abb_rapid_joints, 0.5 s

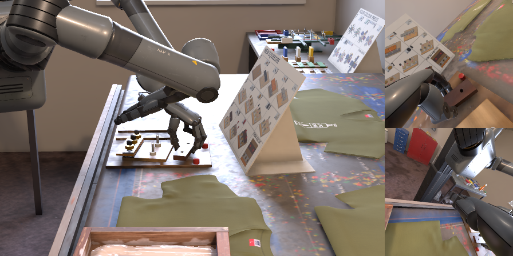R joints 59 117 -84 112 -40 84 55, 322 -350 190, -2 4 -100, -51 86 5, 28, tips 58 103 74, 33 143 96, 6 153 101, -22 145 97. L joints 107 34 -122 97 -123 23 -102, 520 -21 33, 0 1 -100, -81 59 1, 31, tips 16 -22 123, 26 -69 124, 6 -69 124, -13 -41 58. Torso joints 694. Base. Camera -84 -1615 657, 35 88 -32, 93 -37 0
T_ROB_R: MoveAbsJ [59.5,116.9,-83.7,112.3,-40.0,83.5,54.5], vmax, fine, tool0;
T_ROB_R: g_MoveTo 28.3;
T_ROB_R: Set_thumb [58.2,103.2,73.7];
T_ROB_R: Set_index [33.3,142.9,96.4];
T_ROB_R: Set_middle [5.6,153.2,101.1];
T_ROB_R: Set_ring [-21.9,144.7,96.9];
T_ROB_L: MoveAbsJ [106.8,34.4,-122.5,96.9,-123.1,22.6,-101.6], vmax, fine, tool0;
T_ROB_L: g_MoveTo 30.9;
T_ROB_L: Set_thumb [16.2,-22.0,123.3];
T_ROB_L: Set_index [25.6,-69.5,124.0];
T_ROB_L: Set_middle [5.6,-69.2,124.2];
T_ROB_L: Set_ring [-13.4,-41.5,57.8];
Set_torso [694.4];
Set_base [0.0,0.0,0.0];

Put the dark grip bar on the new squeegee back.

T_ROB_R: g_MoveTo 28.7;
T_ROB_R: Set_thumb [58.7,103.1,73.7];
T_ROB_R: Set_middle [5.6,154.1,101.0];
T_ROB_R: Set_ring [-21.8,144.6,97.0];
T_ROB_L: MoveAbsJ [112.0,46.2,-119.8,115.0,-127.7,32.9,-93.2], vmax, fine, tool0;
T_ROB_L: g_MoveTo 16.3;
T_ROB_L: Set_thumb [18.6,-39.3,119.3];
T_ROB_L: Set_index [24.7,-62.1,122.3];
T_ROB_L: Set_middle [5.6,-60.4,121.4];
T_ROB_L: Set_ring [-13.4,-42.3,56.2];
